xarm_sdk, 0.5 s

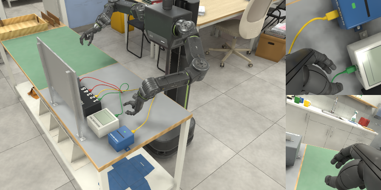R 482 -300 182, 36 25 -90, 88 -42 24, 27, tips 13 33 104, 18 73 105, 3 73 106, -9 32 49, -18 32 45. L 606 318 100, 39 -85 -36, 8 -36 93, 30, tips 12 -29 105, 18 -71 106, 3 -72 105, -8 -30 55, -17 -30 50. Base. Camera 1152 1149 912, -50 -63 -60, -79 62 1
right.set_servo_cartesian([482.0, -299.9, 182.5, 165.3, -21.9, 69.8])
right.set_gripper_position(285)
right.move_thumb(12.9, 33.4, 104.0)
right.move_index(17.9, 72.9, 105.3)
right.move_middle(3.1, 73.3, 105.6)
right.move_ring(-8.6, 31.5, 49.3)
right.move_little(-17.8, 32.1, 45.2)
left.set_servo_cartesian([605.7, 318.4, 100.4, 111.4, -4.2, 23.1])
left.set_gripper_position(314)
left.move_thumb(12.3, -29.2, 105.2)
left.move_index(17.6, -71.3, 105.6)
left.move_middle(3.3, -71.8, 105.4)
left.move_ring(-8.0, -29.6, 54.7)
left.move_little(-17.3, -29.6, 49.8)
base.move(0.0, 0.0, 0.0)

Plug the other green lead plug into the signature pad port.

right.set_servo_cartesian([481.6, -299.8, 182.8, 165.3, -21.9, 69.8])
right.set_gripper_position(288)
right.move_thumb(12.8, 33.8, 104.2)
right.move_index(17.9, 73.0, 105.6)
right.move_middle(3.1, 73.1, 105.6)
right.move_ring(-8.0, 31.7, 49.3)
right.move_little(-17.1, 32.1, 45.5)
left.set_servo_cartesian([535.3, 319.5, 148.5, 111.4, -4.2, 23.1])
left.set_gripper_position(628)
left.move_thumb(12.3, -3.2, 104.2)
left.move_index(17.6, -75.4, 105.7)
left.move_middle(3.3, -75.8, 105.4)
left.move_ring(-11.0, -75.8, 102.3)
left.move_little(-22.3, -75.4, 91.4)
